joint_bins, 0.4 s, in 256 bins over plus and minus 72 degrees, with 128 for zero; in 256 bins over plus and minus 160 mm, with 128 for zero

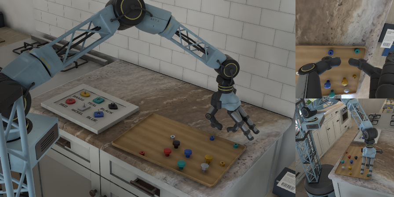R joints 29 65 -30 69 27 51 48, 646 -615 986, -5 -9 -99, -30 -95 10, 20, tips 0 -23 158, 30 124 158, 0 20 160, -30 124 157. Torso joints 680. Camera -863 -718 1913, 85 25 -47, 29 -96 2

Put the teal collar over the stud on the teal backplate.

134 136 126 115 130 133 133 33 128 128 128 128 128 128 128 128 128 128 128 128 128
